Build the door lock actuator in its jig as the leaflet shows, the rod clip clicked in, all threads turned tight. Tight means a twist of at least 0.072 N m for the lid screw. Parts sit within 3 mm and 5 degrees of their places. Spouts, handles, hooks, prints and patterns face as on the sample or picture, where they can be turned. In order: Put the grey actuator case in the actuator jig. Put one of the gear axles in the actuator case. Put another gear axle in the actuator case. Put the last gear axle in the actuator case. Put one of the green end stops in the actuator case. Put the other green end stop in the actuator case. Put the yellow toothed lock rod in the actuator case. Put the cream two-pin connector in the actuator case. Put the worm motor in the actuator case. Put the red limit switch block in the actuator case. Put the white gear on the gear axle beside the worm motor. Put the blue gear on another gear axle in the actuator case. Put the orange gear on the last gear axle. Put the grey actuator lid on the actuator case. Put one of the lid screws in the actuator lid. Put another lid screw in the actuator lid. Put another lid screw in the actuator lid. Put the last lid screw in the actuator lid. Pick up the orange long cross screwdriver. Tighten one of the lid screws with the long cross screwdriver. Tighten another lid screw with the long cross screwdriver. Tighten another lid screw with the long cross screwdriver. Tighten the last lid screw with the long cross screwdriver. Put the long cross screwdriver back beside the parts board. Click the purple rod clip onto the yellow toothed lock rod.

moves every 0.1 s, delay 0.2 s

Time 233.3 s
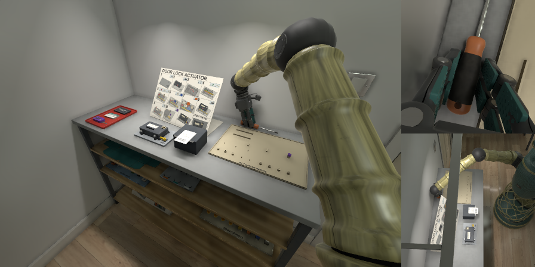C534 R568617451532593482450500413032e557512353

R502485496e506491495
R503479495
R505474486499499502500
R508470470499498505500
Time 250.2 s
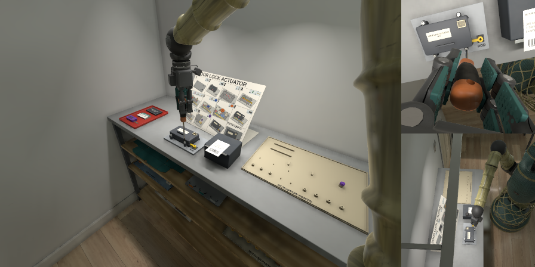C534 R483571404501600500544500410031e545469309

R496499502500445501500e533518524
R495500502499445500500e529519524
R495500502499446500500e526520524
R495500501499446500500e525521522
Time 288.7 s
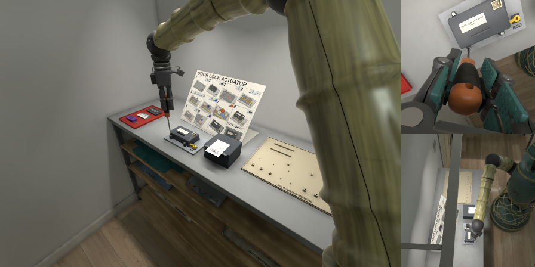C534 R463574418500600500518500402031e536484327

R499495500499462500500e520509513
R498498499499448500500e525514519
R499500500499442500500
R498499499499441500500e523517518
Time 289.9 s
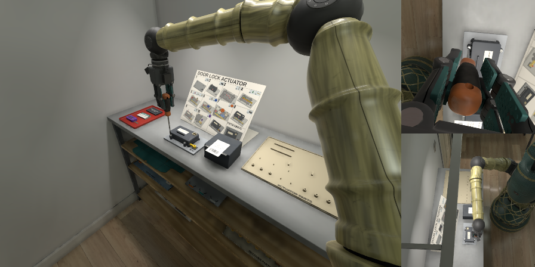C534 R462572417500600500571500571031e557500344

R501500498500446499500
R501501499499446499500e510519512
R501500499499446500500
R502500500499446500500e509518510
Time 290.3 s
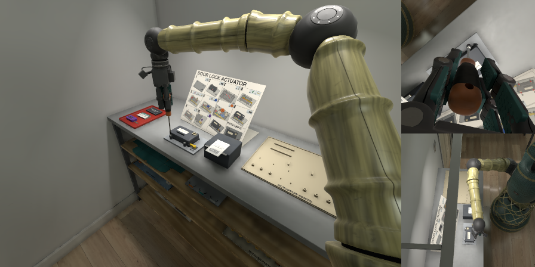C534 R462572416500600500496500600031e562508349

R502499500500446500500
R502500500500447500500e507516509
R501500500500447500500
R501501501500448499500e504516508
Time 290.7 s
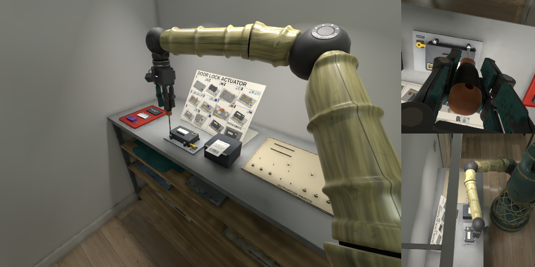C534 R463572416500600500425500566031e566515353

R501500501500448499500
R501502501499457500500e503513506
R500505500499472500500
R500507499500496500500
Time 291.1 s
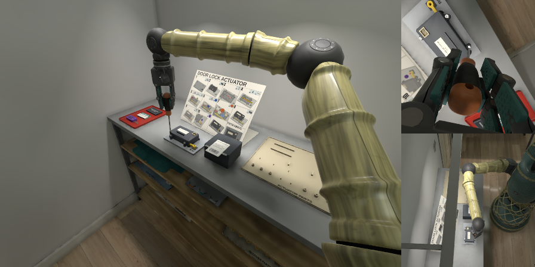C534 R464573417500600500400500503031e568522357

R499505498501523500500e500497499
R498503496500541500500e498492496
R497503497500549500500e496488494
R496503497499552500500
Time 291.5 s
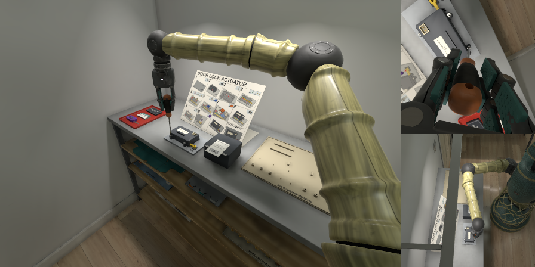C534 R464574416500600501400500503031e569523358

R495503498499554500500e492486493
R495503499499554501500e492487494
R496503501499555501500e491486493
R496503501500555501500e490486492
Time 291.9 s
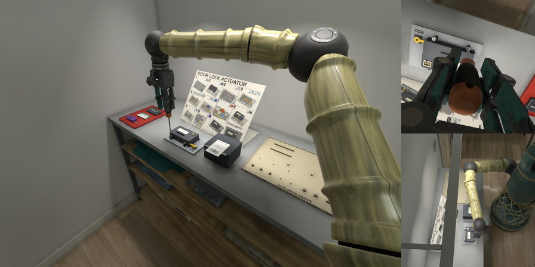C534 R462574416500600501430500572031e567517355

R497503502500555501500e490486492
R497503503500555501500
R498503503500556501500e488485491
R499503503500557501500
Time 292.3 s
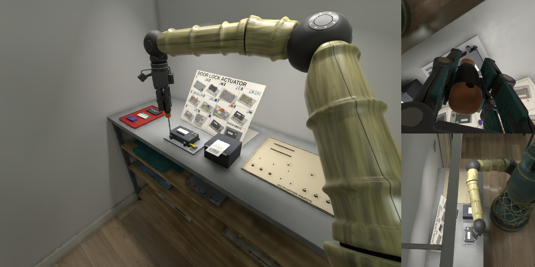C534 R461574417500600501504499600031e563510351

R500503503500557501500e488485490
R501503503500557501500
R501503503500558500500e486484488
R501503502500558500500
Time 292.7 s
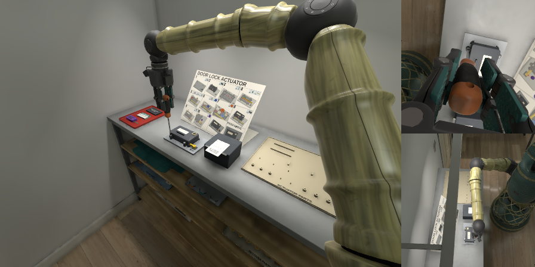C534 R461574418500600501577500564031e557503346

R502503502500558500500
R503503500500558501500e485483485
R503503499500558501500
R502503498500559500500e481483483
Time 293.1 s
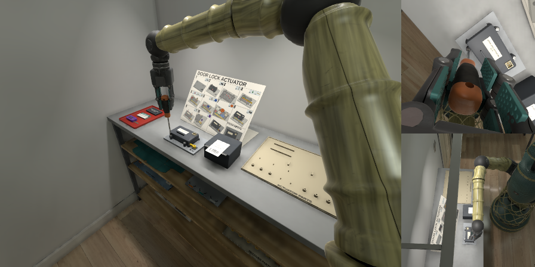C534 R462575419500600500599500484031e551495340

R501503498500560500500
R500503498500561500500e474484481
R499503498500554500500
R499503499500531500500
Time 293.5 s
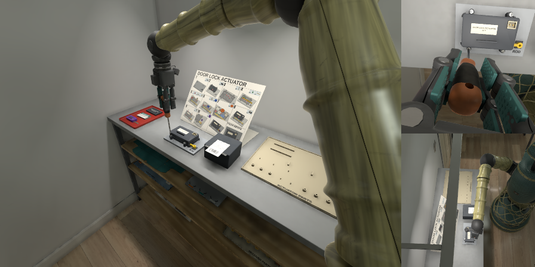C534 R464575419500600500551500414031e543488333

hold
hold
R500501500500499500500
R500499500500495500500
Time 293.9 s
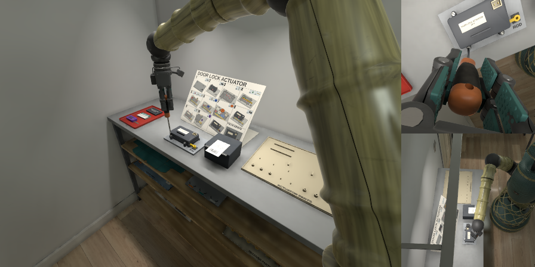C534 R463575418500600500516500401031e536484328

R499495500500488500500
R499492500499479500500e513505508
R499494500499462500500e520510514
R499498500499448500500e523514518
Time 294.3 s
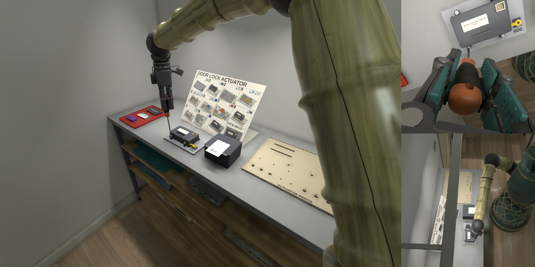C534 R463574418500600500524500403031e537484328

R498500500499441500500
R498500499500440500500e523517518
R498500498500442500500
R499500498499443500500e520519517
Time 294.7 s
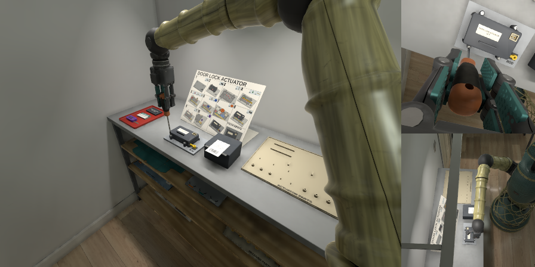C534 R462573418500600500587500451031e546490335

R499500498499443500500
R499501498499443500500e517519516
R499500497499442500500
R500500498500443500500e514518513
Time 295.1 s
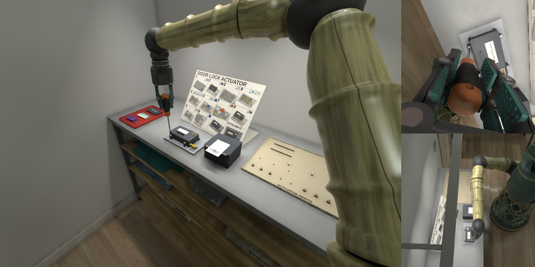C534 R462573417500600500594500535031e554497341

R501500498500444500500
R501500499500445500500e512518512
R501500499500446499500
R501501499499446499500e509519512
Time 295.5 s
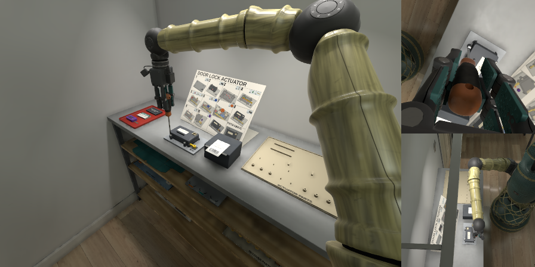C534 R462573416500600500536500593031e561505347

R501500499499445500500
R502500500499446500500e509518510
R502500500500446500500
R501500500500446500500e506517509
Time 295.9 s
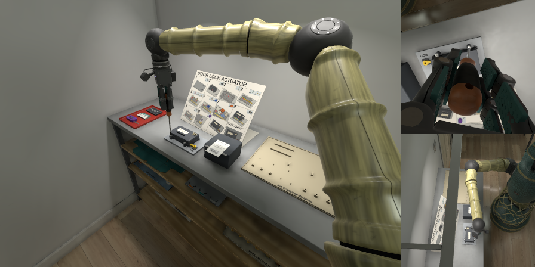C534 R463573416500600500457500590031e565513352

R500500500500448499500
R501500501500449499500e503515508
R501500501499449500500
R501502501499456500500e503514506
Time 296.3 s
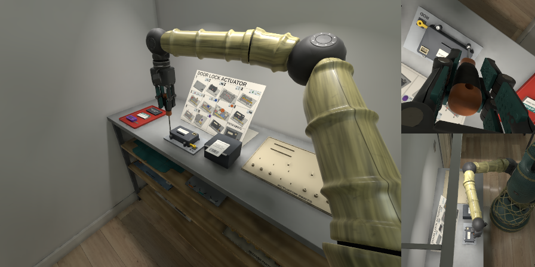C534 R464573416500600500409500541031e568519356

R500506501500471500500
R499506499500496500500
R499504497500523500500e500496498
R498503496500541500500e499491496
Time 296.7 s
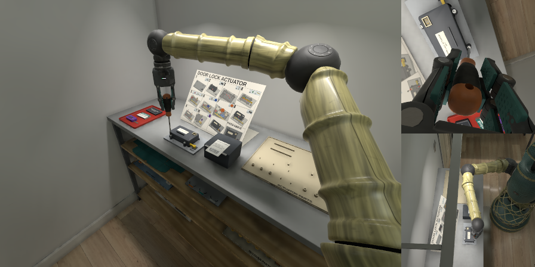C534 R464574417500600500402500480031e569525358

R497503496500549500500e497489495
R496503497499552500500e495487494
R496503498499553501500e493486493
R496503499499555501500e492486493
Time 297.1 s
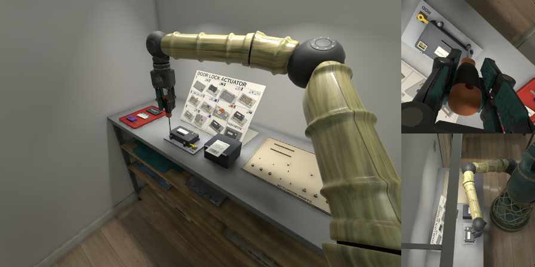C534 R463575416500600501408500539031e569521357

R496503500499555501500e491487493
R496503501499555501500e490485492
R496503502499554501500e490486492
R497503502500555501500e490486492
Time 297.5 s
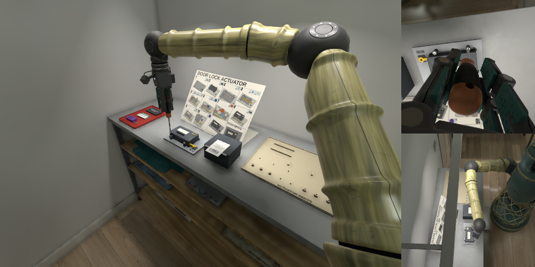C534 R462575416500600501464499593031e565514353

R498503503500556501500
R499503503500557501500e489485490
R500503503500558501500
R501503503500557501500e488484489
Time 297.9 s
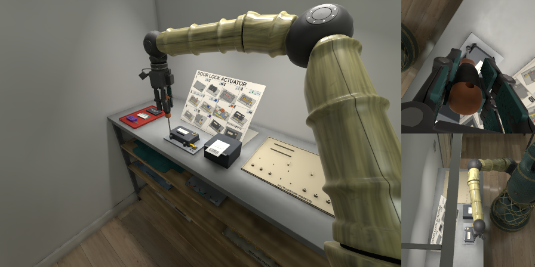C534 R461575417500600501544499590031e560507349

R501503503500558501500
R501503502500557500500e486484488
R502503501500557500500
R503503500500557501500
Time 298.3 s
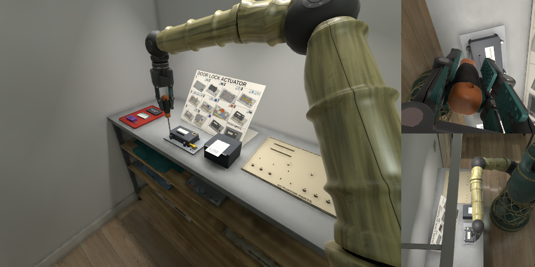C534 R462575419500600500597500526031e555500344

R502503499500557500500e483483484
R501503499500559500500
R501503498500560500500e477483482
R500503498500560500500
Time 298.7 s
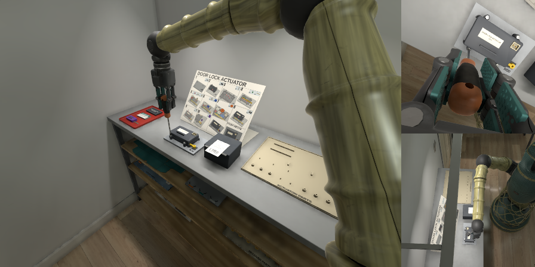C534 R463575419500600500583500445031e548492338

R500503498500553500500e477487483
R500503499500531500500
R500503500500510500500
hold
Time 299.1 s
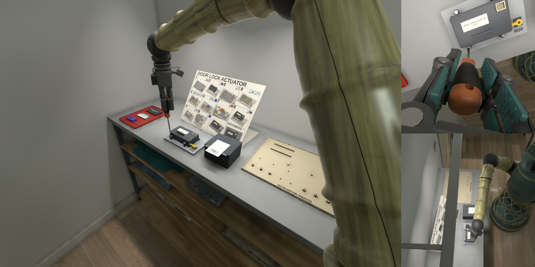C534 R463575418500600500519500402031e539485330

hold
R499501500500498499500
R499499500500495499500
R499496500500488500500
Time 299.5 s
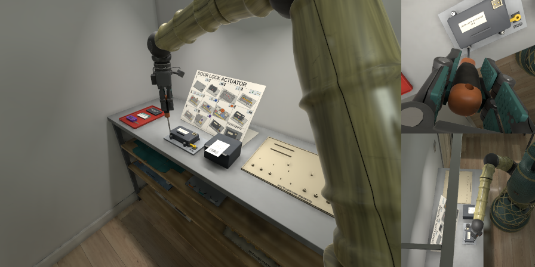C534 R463575418499600500515500401031e538485329

R499493500500478500500
R499494500500462500500e518509512
R498497499499448500500e524515518
R499499500499442500500
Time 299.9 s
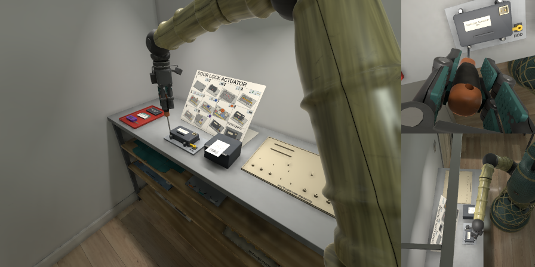C534 R463573418500600500541500409031e539486330

R499500499499441500500e522518519
R498499498500442500500
R499500498500443500500e519518516
R499501498499443499500
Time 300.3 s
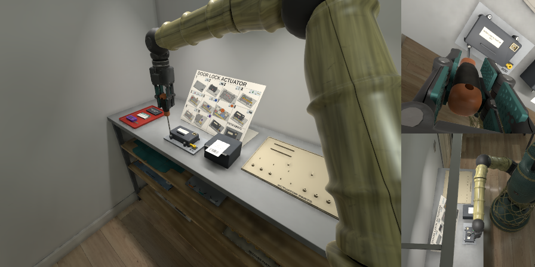C534 R462573418500600500596500472031e549492337

R500501498499443500500e516519516
R500500498499443500500
R501500498500443500500e515519514
R500500498500444500500
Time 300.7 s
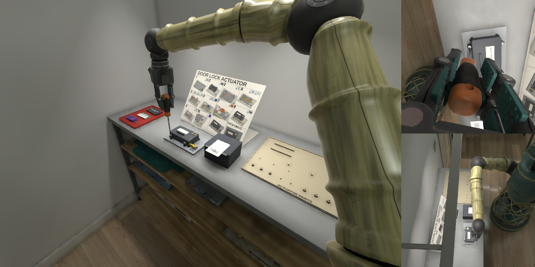C534 R462573417500600500584500554031e557500344

R501500499500445500500e511519513
R501499499500446499500
R502500499499446499500e509518511
R501500499499446500500
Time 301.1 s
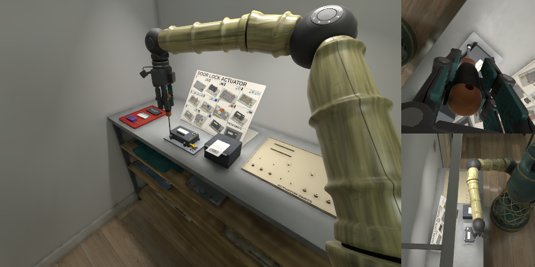C534 R463573417500600500516500599031e563508349

R501501501499445500500e508518510
R502500500500446500500
R501500500500447500500e505517509
R500500500500447499500
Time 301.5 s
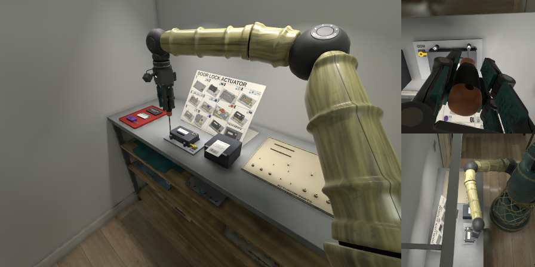C534 R463573416500600500439500579031e566515354

R501501501500448499500e503516508
R500499501499448500500
R501502501499457500500
R500506501500472500500e502510505
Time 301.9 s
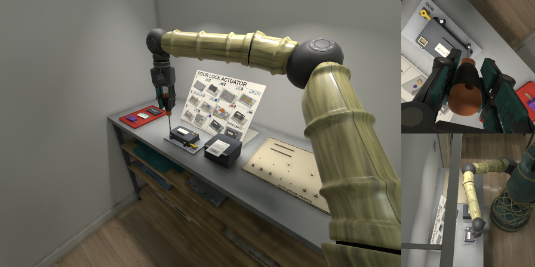C534 R464573417500600500401500513031e568522357

R499506499500496500500e502507503
R499505498500523500500e500497498
R499503497500541500500e499490495
R497503496500548500500
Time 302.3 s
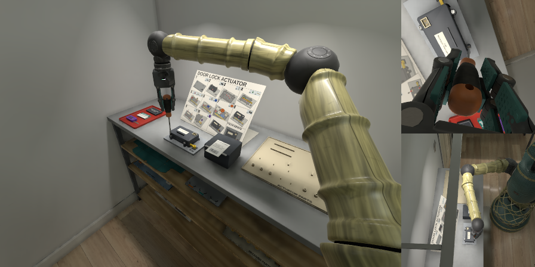C534 R464575417500600500401500488031e569526359

R496503496500551500500e494486494
R496503497499554500500e493487494
R496503499499555501500e492487494
R496503500499555501500e492486493
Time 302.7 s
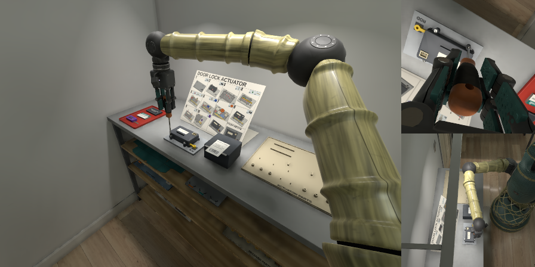C534 R463575416500600501417499556031e568520356

R496503501499554501500e491487493
R497503502499555501500e490486492
R498503502500555501500
R498503502500555501500e490485491
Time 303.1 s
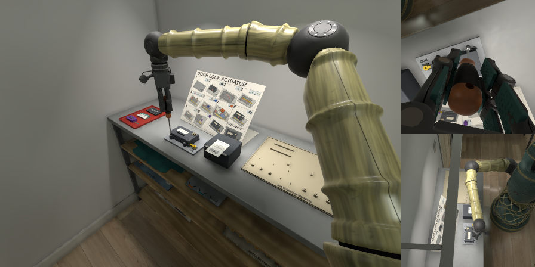C534 R462575416500600501484499599031e564513353

R499503502500557501500
R499503503499558501500e488485490
R500503503500558501500
R500503503500558500500e487484489
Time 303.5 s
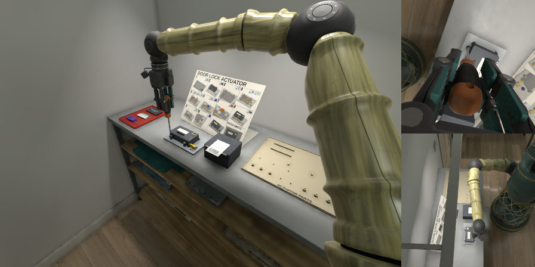C534 R462575418500600501562500579031e560506348

R501503502500557500500
R502503501500557501500
R503503500500558501500e486483485
R502503500500559500500
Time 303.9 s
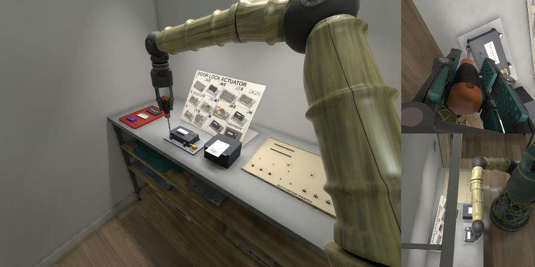C534 R462575419500600500600500506031e554499343

R501503499500560500500e480483483
R500503498500560499500
R500503498500560500500e476483481
R500503499500554500500
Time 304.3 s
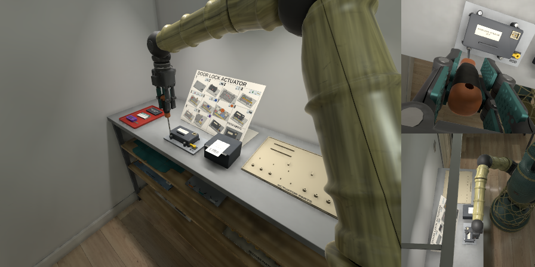C534 R463575419500600500569500428031e547491336

R500503500500532500500
hold
hold
R500501500500499500500e503502502
